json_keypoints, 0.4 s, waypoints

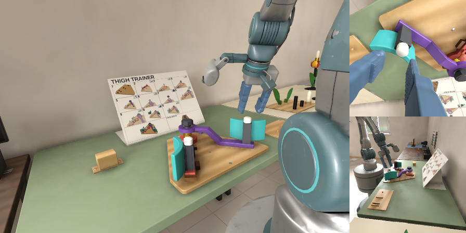R 397 -111 151, 40 -6 -91, 34 94 9, 40. Base. Camera -110 261 321, 93 -24 -29, -27 -96 -7
{"arm": {"points": [348.6, -104.6, 260.9, 386.9, -139.4, 148.6, 407.5, -83.2, 154.2]}, "base": [0.0, 0.0, 0.000]}

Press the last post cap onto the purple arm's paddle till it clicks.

{"arm": {"points": [349.0, -103.6, 232.4, 388.8, -134.7, 120.5, 406.6, -85.9, 125.4]}, "base": [0.0, 0.2, 0.000]}
